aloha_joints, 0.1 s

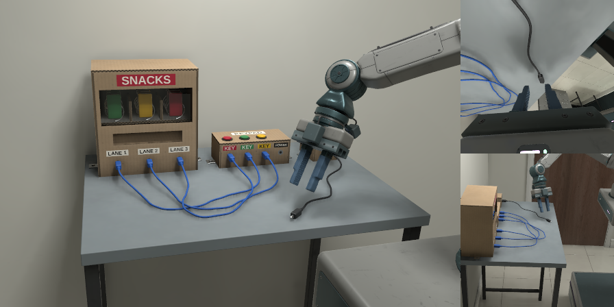R joints 47 72 67 103 -43 57 -84, 519 77 63, -23 45 -86, -89 -46 0, 32. Torso joints 566. Camera -286 460 441, 90 -26 -34, -26 -96 3
[0.815, 1.258, 1.171, 1.803, -0.742, 0.997, -1.471, 0.29, 0.566]

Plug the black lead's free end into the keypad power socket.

[0.773, 1.270, 1.186, 1.816, -0.760, 1.062, -1.560, 0.29, 0.566]
